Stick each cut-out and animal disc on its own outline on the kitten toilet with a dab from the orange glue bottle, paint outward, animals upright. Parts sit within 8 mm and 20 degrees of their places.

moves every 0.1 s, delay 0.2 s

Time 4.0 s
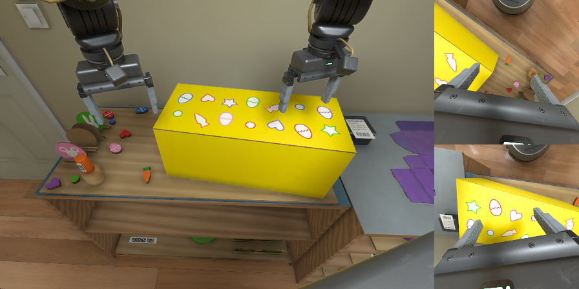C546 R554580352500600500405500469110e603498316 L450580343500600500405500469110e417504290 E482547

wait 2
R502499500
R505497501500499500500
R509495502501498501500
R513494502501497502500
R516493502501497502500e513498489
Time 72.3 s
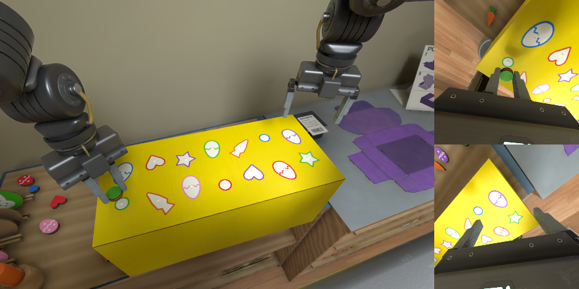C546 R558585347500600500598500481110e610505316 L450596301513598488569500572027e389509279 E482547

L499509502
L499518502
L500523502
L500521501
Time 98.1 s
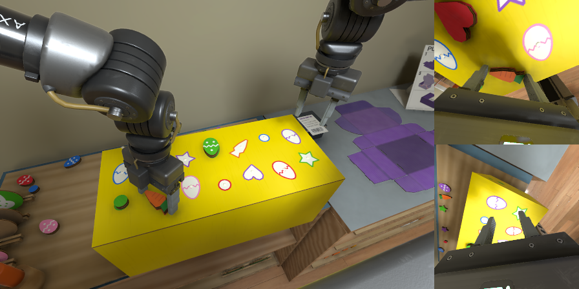C546 R557585346500600500581500441050e609504316 L469606303490599486583500445077e425505291 E482547

L496485498500496500483
L487479494501486499500
L477479490502473499500e462488483
L465486486502461499500e448494480
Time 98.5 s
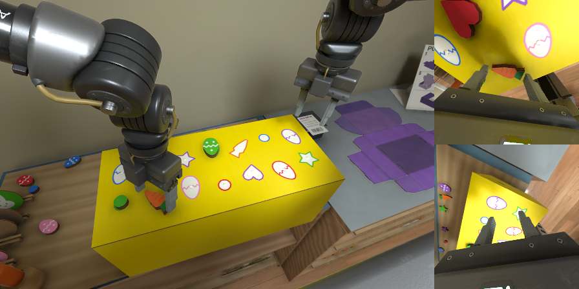C546 R557585346500600500581500441050e609504315 L467601302492599486587500452062e421502289 E482547

L457494484503453499500e440502478
L454500483503449500500e437507475
L454501483504447501500e441506470
L454500483503447502500e447505466
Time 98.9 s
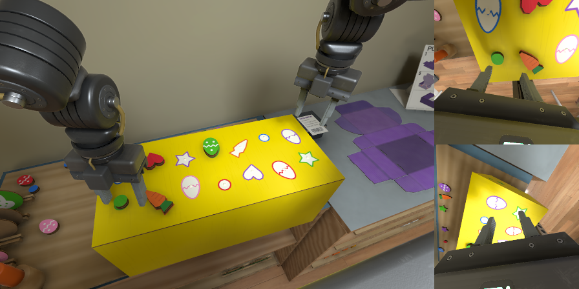C546 R557585346500600500581500441050e610504316 L451597296502599488599500511060e398501280 E482547

L454499483503447502500e452504463
L454500483503448503500e458503462
L453500483502448504500e463503461
L453500483501448504500e467504461
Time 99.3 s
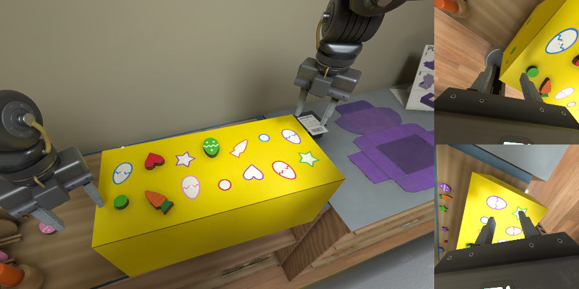C546 R557585346500600500581500441050e609504316 L432597289505600496565500576060e377503265 E482547

L452500483501448504500e470505460
L453500483500449504500e473506461
L453500482499448504500e477507462
L453500482498448504500e479508464
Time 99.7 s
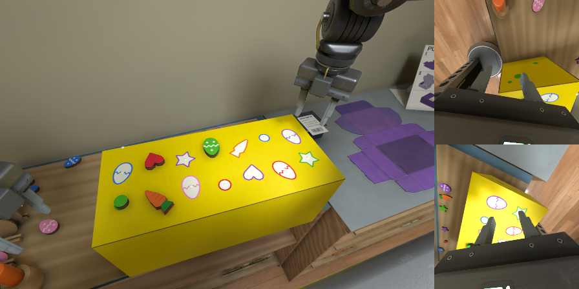C546 R557585346500600500581500441050e609504316 L412597282502600500497500600060e364506248 E482547

L452501482498447504500e480510464
L452504482497448504500
L452511481497448504500
L453528481496448503500
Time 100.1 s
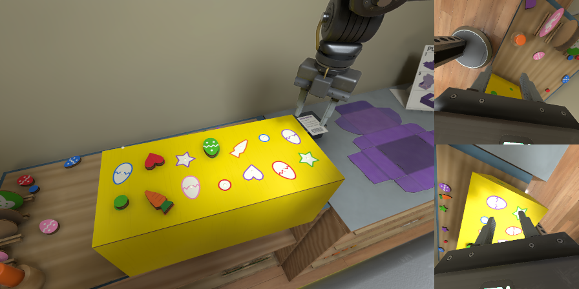C546 R557585346500600500581500441050e609504316 L393598275498600497430500572060e356511233 E482547

L454545481496448502500e480538479
L454557481496448501500e482543480
L453561481496448501500e484544478
L454563481496448500500e486548477
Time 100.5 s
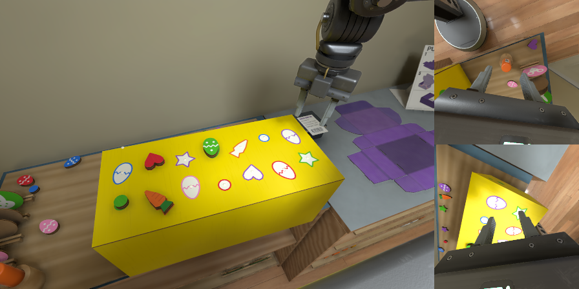C546 R557585346500600500581500441050e609504316 L374614267500600491400501506060e348525223 E482547

L455562482496448500500e488550476
L456560482497450499500e493547479
L459556484497454499500e495541481
L470540489499467499500e498528486
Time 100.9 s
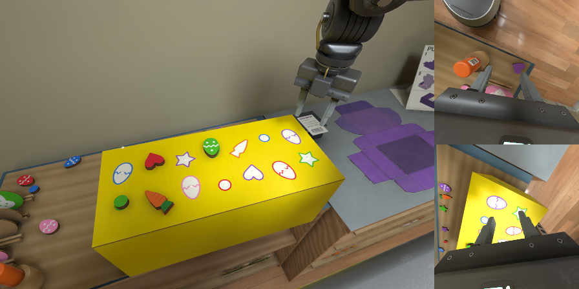C546 R557585346500600500581500441050e610504316 L356639260510599488421500438060e343545214 E482547

L483523494500481500500e499517491
L493509500501492500500
hold
hold
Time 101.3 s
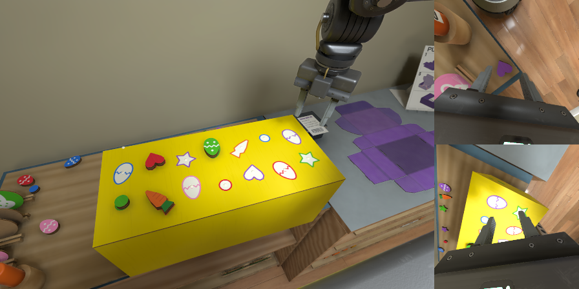C546 R557585346500600500581500441050e610504316 L348651256515598490446500416060e343553210 E482547

hold
hold
L499503501500501501500
L498507503500502501500
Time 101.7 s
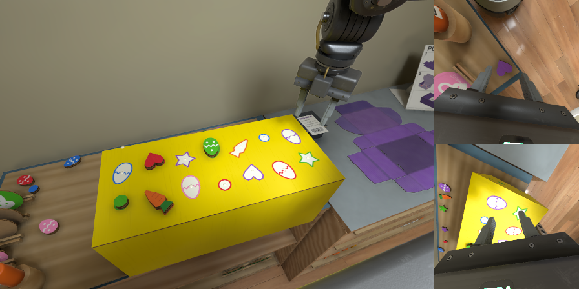C546 R557585346500600500581500441050e609504316 L348651257515598491446500416060e343553210 E482547

L498516503500502500500
L499524501
L499529500500501500500e501515509
L500528500e501519506
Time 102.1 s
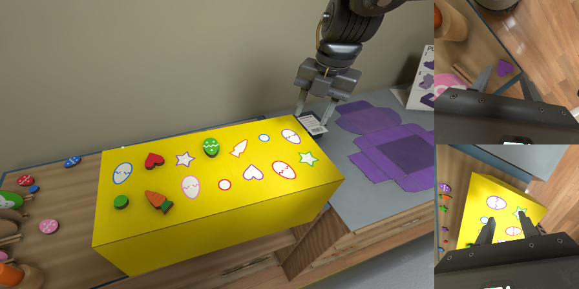C546 R557585346500600500581500441050e609504316 L347657257514598490444500417060e342554214 E482547

L500520500e501512504
L500511500e500506504
hold
hold
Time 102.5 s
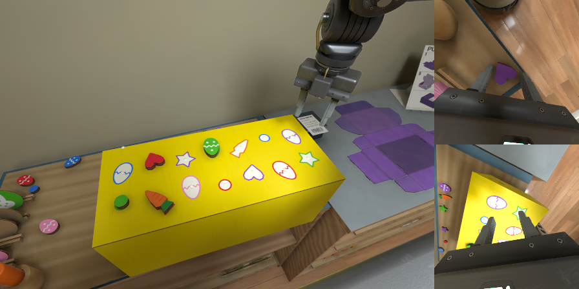C546 R557585346500600500581500441050e610504316 L347665258514598490444500417060e343559216 E482547

hold
L500500499500500500478
hold
L500500500
hold
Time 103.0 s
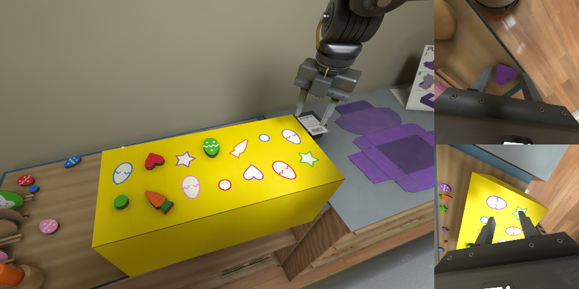C546 R557585346500600500581500441050e609504316 L347666258514599490444500417060e343560216 E482547

hold
hold
hold
L500500500500500500494
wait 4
L500494499
L501486499
L502468500500501500500
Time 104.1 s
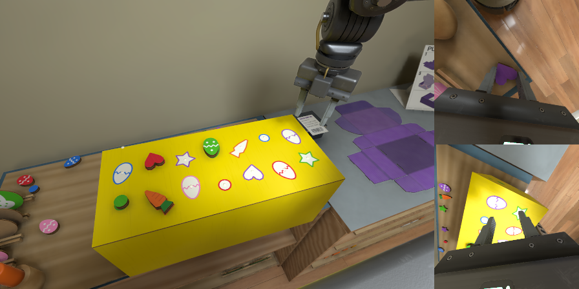C546 R557585346500600500581500441050e609504316 L347665258514599490444500417042e343559216 E482547

L505451502500504500500
L515440507500515499500
L528436513499528499500e500475509
L540435519499541500500e502464526
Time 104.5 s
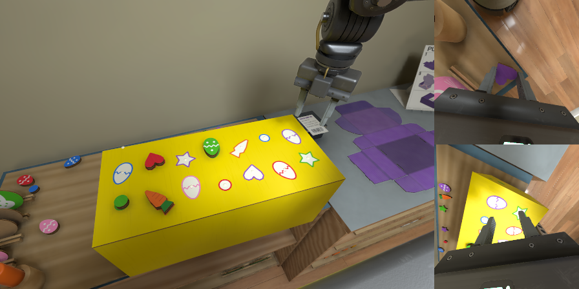C546 R557585346501600500581500441050e610504316 L348651258514599490440500420042e343554211 E482547

L548435524499550500500e507450541
L552434525499554500500e514439548
L552434524499555500500e524428549
L552435523499555500500e535419545
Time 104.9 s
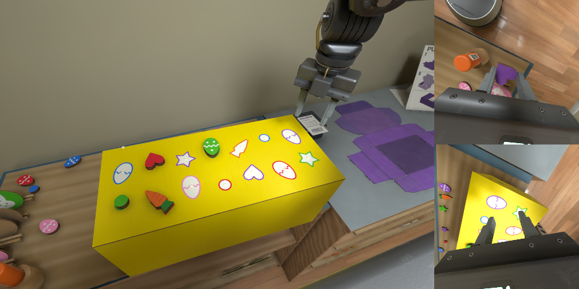C546 R557585346501600500581499441050e610504316 L365625266506599484406500467042e345536224 E482547

L552438524499555500500e542423540
L552452525499554499500e542442537
L552468526499554499500e540460538
L552484527500555499500e539472541
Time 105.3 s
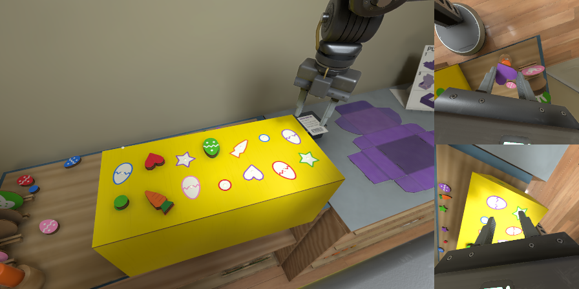C546 R557585346501600500581499441050e609504316 L385599276492598485409499541042e360507241 E482547

L552495527500555499500e539480542
L553500527500555499500
L554500527500555500500
L554500527500554500500
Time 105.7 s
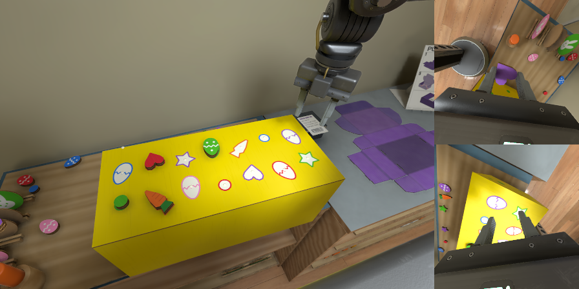C546 R557585346501600500581500441050e609504316 L406594286484598493463500593042e376498258 E482547

L555500527500554499500e539494531
L554500527500553499500e537495526
L554500527500554499500e535498524
L555500527501554499500e531504524
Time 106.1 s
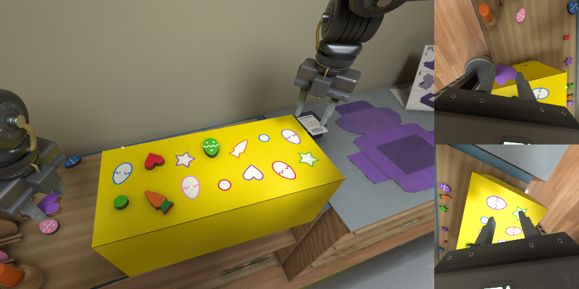C546 R557585346500600500581500441050e609504316 L428594297483598506537501593042e392496271 E482547

L555500526501553499500e527508523
L556500526500554499500
L553500524500552500500
L545500521501544500500
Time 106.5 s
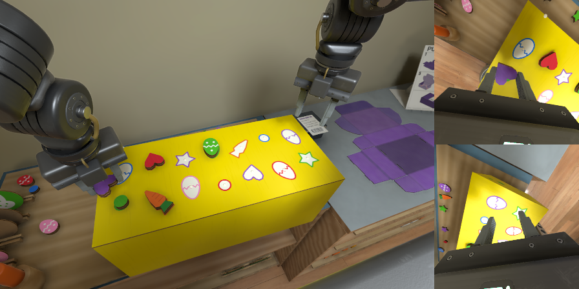C546 R557585346500600500581500441050e609504316 L450594308492599515591500542042e405498281 E482547

L534501515501533499500
L518504508500519499500
L506506503
L499505501
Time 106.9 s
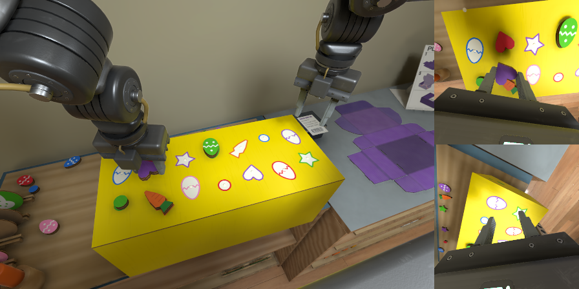C546 R557585346500600500581500441050e609504316 L467594315502599517599500486042e412501286 E482547

hold
L500500499500500500500
hold
hold
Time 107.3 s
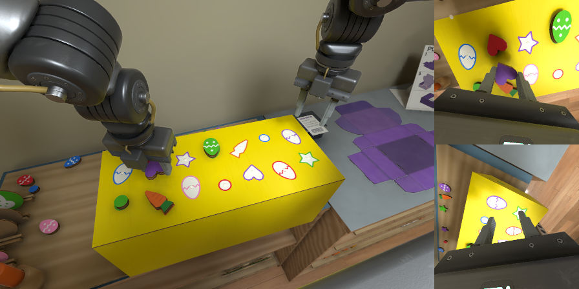C546 R557585346500600500581500441050e609504316 L468596316503599517599500483042e413502286 E482547

L499500500
hold
L498500500
hold
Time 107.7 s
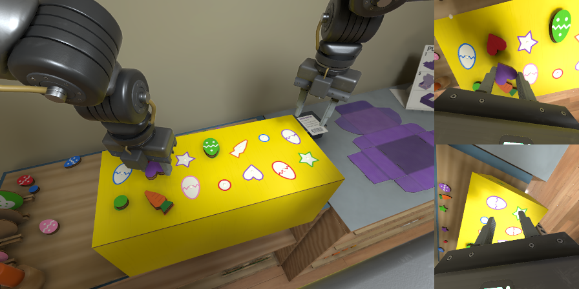C546 R557585346500600500581500441050e609504316 L468596316503599517599500483042e412502286 E482547

hold
hold
B500500497
B500500487
B500500472
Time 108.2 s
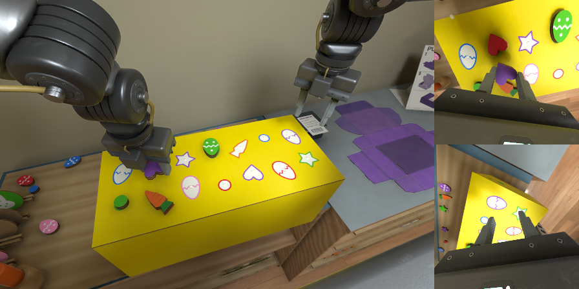C546 R557585346500600500581500441050e609504316 L468596316503599517599500483042e412502286 E482547

R502500499 L502500500 B500500456
B500500444
B500500434
R502500499 B500500427
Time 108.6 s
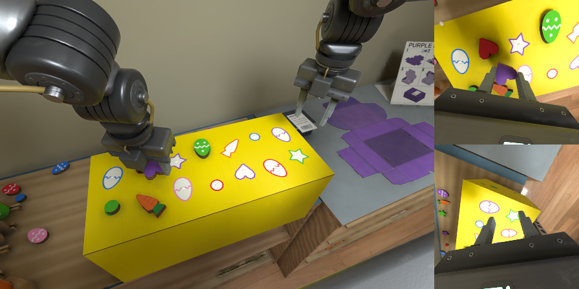C546 R558585346501600500581499441050e612504313 L468596316503599517599500483042e415502288 E482547

L500500500 B500500424
B500500425
B500500427
B500500433
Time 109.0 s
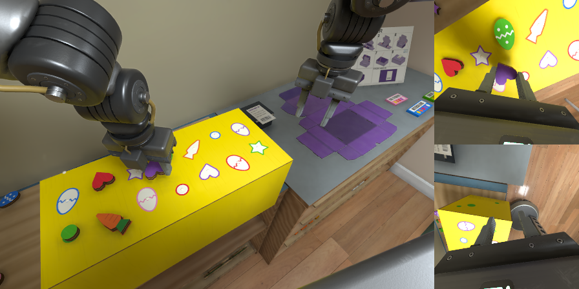C546 R558585346500600500581500441050e613504312 L468596316503599517599500483042e414502289 E482547

B500500443
B500500456
R498499500 B500500470
L497500499 B500500485
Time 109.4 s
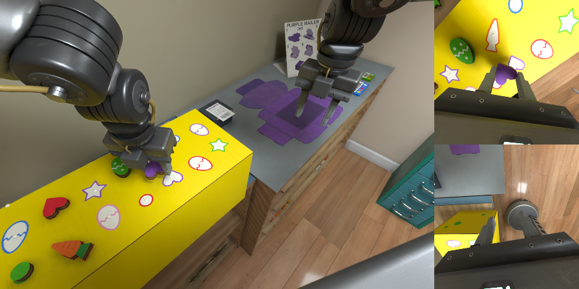C546 R558586346500600500581500441050e611504314 L468596316503599517599500483042e413502288 E482547

R496500501
hold
R499500500
hold
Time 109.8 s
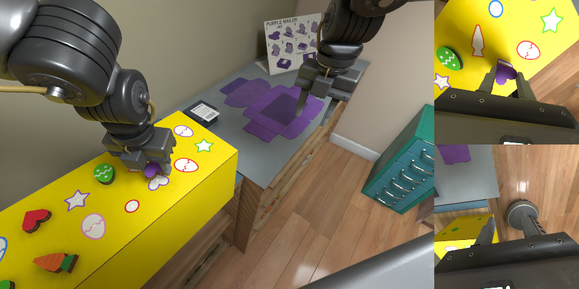C546 R557586346500600500581500441050e609504316 L468596316503599517599500483042e412502286 E482547

hold
hold
hold
hold
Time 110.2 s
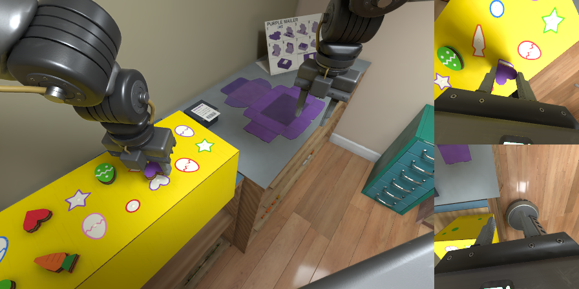C546 R557586346500600500581500441050e609504316 L468596316503599517599500483042e412502286 E482547

hold
L499500499
hold
hold
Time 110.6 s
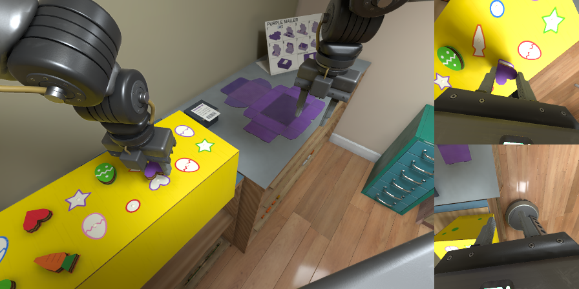C546 R558585346500600500581500441050e610504316 L468596316503599517599500483042e412502286 E482547

hold
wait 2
L501500500
hold
hold
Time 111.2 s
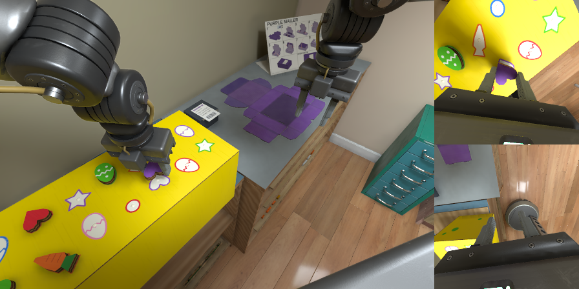C546 R557586346500600500581500441050e609504316 L468596316503599517599500483042e412502286 E482547

hold
L500503499
L500508500500501500500
L500517500500502500500
L500524500
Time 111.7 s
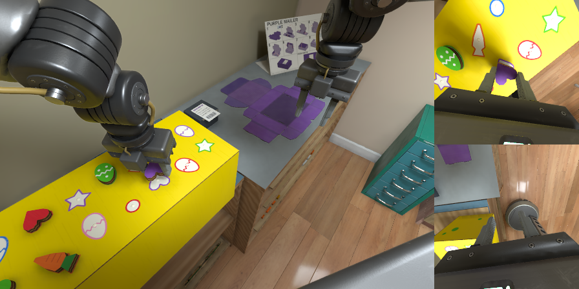C546 R557585346500600500581500441050e609504316 L468598316503599517599500483042e412503287 E482547

L500522500
L500514500
L500506500
L500501499501500500510
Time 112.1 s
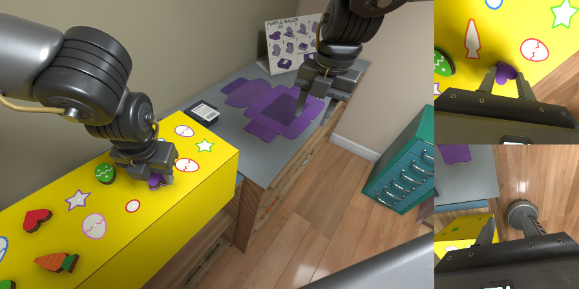C546 R557586346500600500581500441050e610504315 L468606316503599517598500482042e413509291 E482547

hold
hold
hold
hold
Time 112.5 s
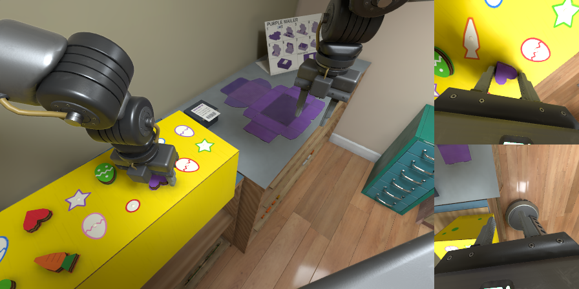C546 R557585346500600500581500441050e609504316 L468606316503598517598500482052e413509291 E482547

hold
L499494500
L496486500500499500500
L484472499500495500500
L469462496499491500494
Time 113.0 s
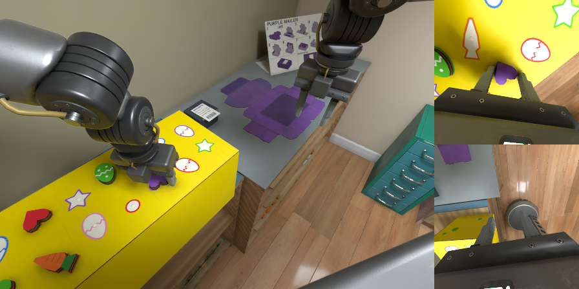C546 R557586346500600500581500441050e609504316 L468604316503598518598500482052e412507290 E482547

L450465494500485500500e461477466
L436477492500481500500e453485464
L429490492500479500500e450497466
L427497493499478500500e451504467
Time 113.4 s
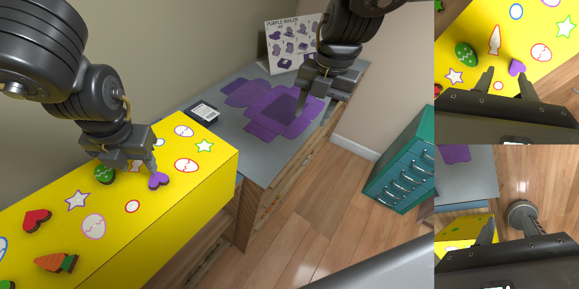C546 R557586346500600500581500441050e609504316 L453591314500598518600500497052e397499277 E482547

L427500493499477500500e454507466
L428501492500478501500
L428501491500478501500
L428505491500478501500
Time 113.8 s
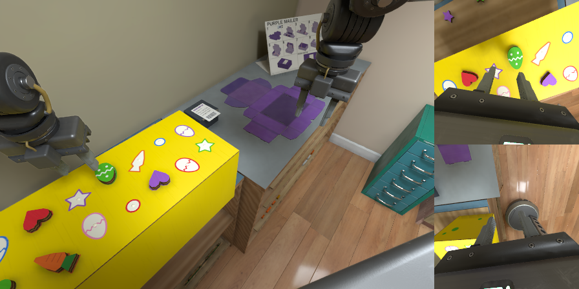C546 R558585346500600500581500441050e610504315 L424590311496599517596499528046e378502263 E482547

L427517492500478501500e466521471
L428533492500478501500e469528477
L427548493500478501500e469537481
L428557493500478501500e472542484
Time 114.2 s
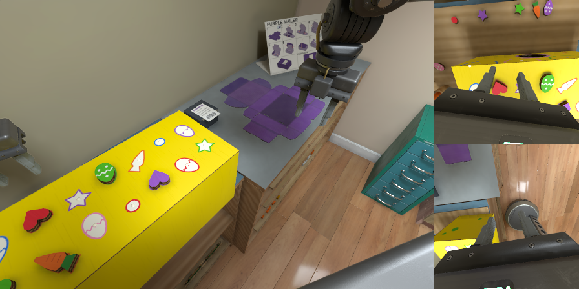C546 R557585346500600500581500441050e610504316 L394594308491599514583500556046e363511251 E482547

L427563492500478501500e476544487
L428563492500478501500e478548487
L428562492501478501500e480555488
L428562492501478501500e485555491
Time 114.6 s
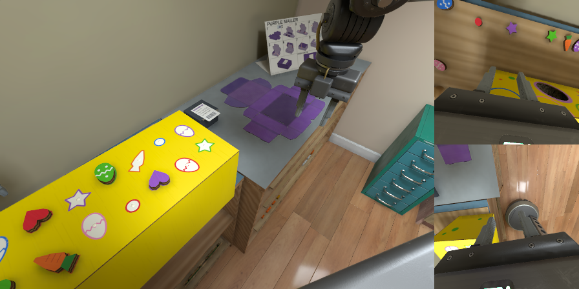C546 R558585346500600500581500441050e610504316 L365617305487599510562500579046e352529245 E482547

L430560492500479501500e491551496
L437554493500481501500
L455539496501486501500
L474522499501492501500
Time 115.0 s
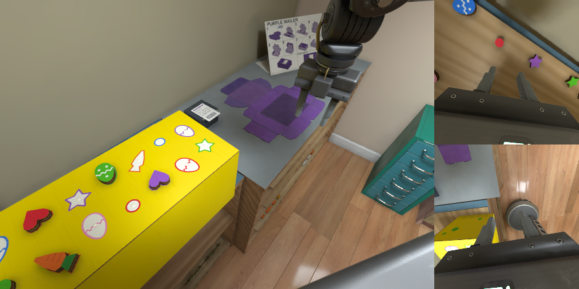C546 R558585346500600500581500441050e610504316 L336642301485599505535501594046e348549243 E482547

L491509501
hold
L500500501
hold
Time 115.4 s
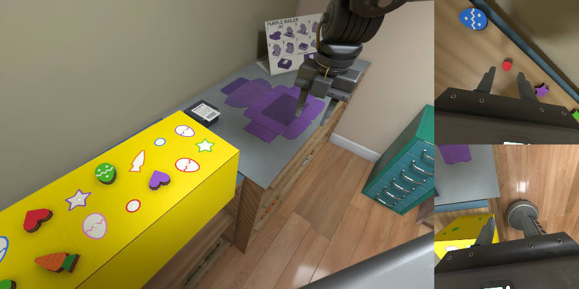C546 R557585346500600500581500441050e610504316 L326651300484599504525500597046e349553245 E482547

hold
hold
hold
L501499501
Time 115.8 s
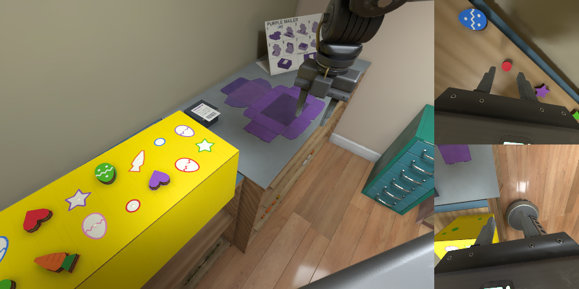C546 R558585346500600500581500441050e610504316 L326651300484599504525500597046e349553245 E482547

hold
hold
hold
L499503500500505500500
L497507501500509500500
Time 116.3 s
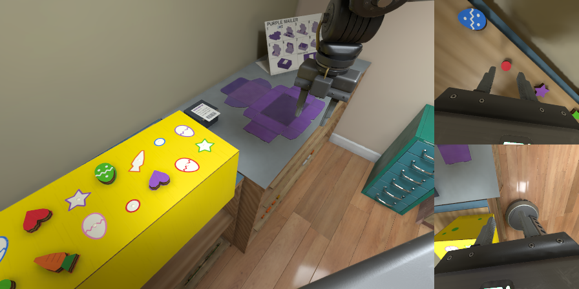C546 R557585346500600500581500441050e610504316 L326651301483599504525500597046e349553245 E482547

L497516500500509500500
L498525500500506500500
L499530500
L500529501
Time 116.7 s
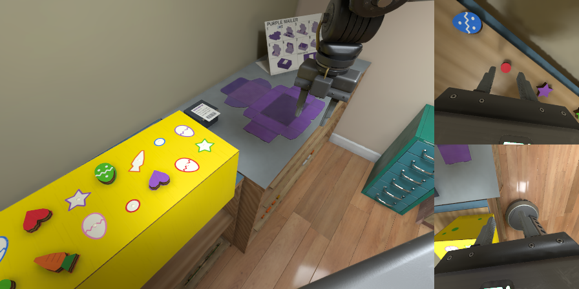C546 R557585346500600500581500441050e609504316 L325655301484599506535500594046e349556246 E482547

L501520501
L500511500
L500503500
hold
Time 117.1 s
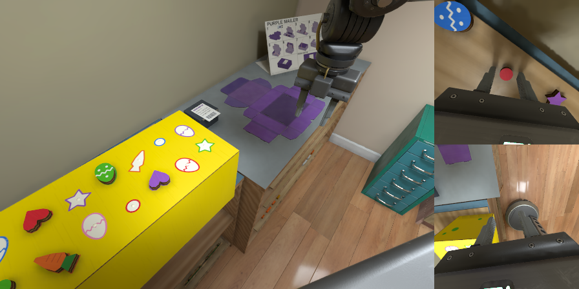C546 R558585346500600500581500441050e610504316 L325665301484599506536500593046e350562248 E482547

hold
L500500500500500500478
hold
hold
hold
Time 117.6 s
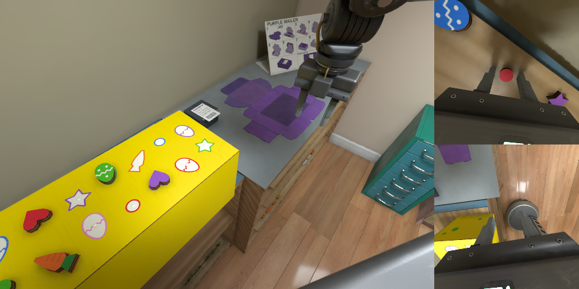C546 R558585346500600500581500441050e610504316 L325666301484599506536500593046e350562248 E482547

hold
L500500500500500500496
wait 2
L500494500
L500486499
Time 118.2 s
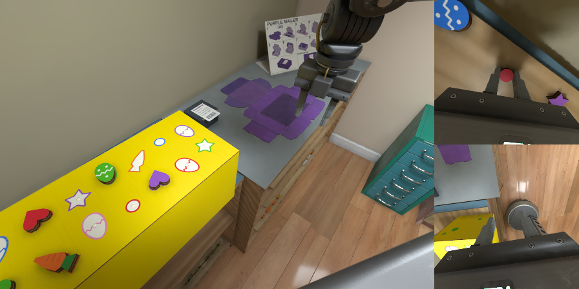C546 R557585346500600500581500441050e610504316 L325666301484599506536500593027e350562248 E482547

L501469499
L505454500500502500500e494471488
L519442500500510500500e493468481
L536439500500518500500e493471477
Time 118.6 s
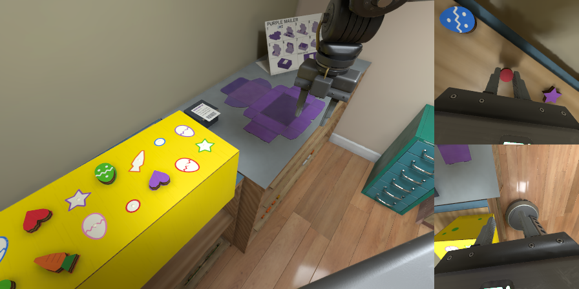C546 R558585346501600500581499441050e610504316 L326655301484598507537500593027e349555245 E482547

L554438501500526500500e495470478
L567436502500533500500e500464487
L573437501499536500500e504463495
L575437501499537499500e509458502
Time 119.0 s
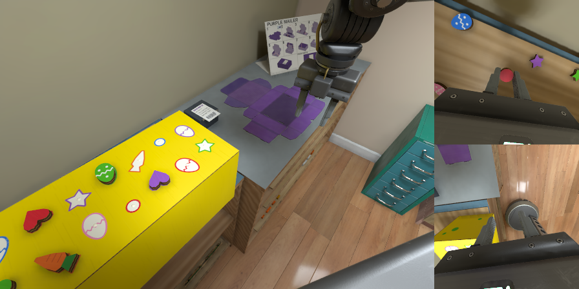C546 R558586346501600500581500441050e610504316 L346630301486598513565500576027e347542236 E482547

L575437501499537499500e514451507
L575440500499537499500e518451511
L576450500499537500500e523451515
L575464500499536499500e525458519
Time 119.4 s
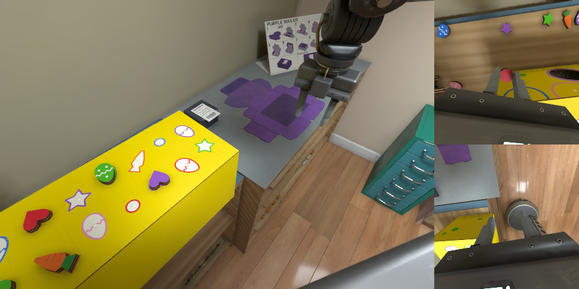C546 R557586346500600500581500441050e610504316 L375604302494598518594500533027e351524238 E482547

L575479500499536499500
L576491500499537499500
L576499500499537499500
L576501500499537499500
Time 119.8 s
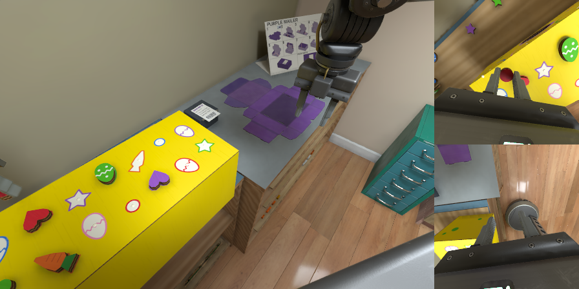C546 R557586346500600500581500441050e609504316 L405594301502598518599501484027e361510248 E482547

L576501499499537499500
L575501498500537499500
L573500499500535499500
L567501499500532499500e544494537
